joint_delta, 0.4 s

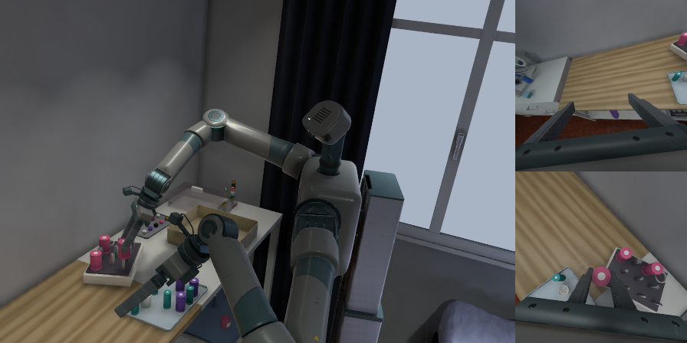R joints 105 17 -120 95 79 -47 -123, 708 -5 184, 38 21 -90, 48 -88 0, 39. L joints -6 76 39 141 -109 94 29, 469 491 370, 67 11 -73, -8 -97 -22, 128. Torso joints 734. Base. Camera 139 1345 1059, 9 -93 -36, -99 -14 10

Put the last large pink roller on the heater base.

R475489499308582477442461 L500499500500500500499500 B500500500
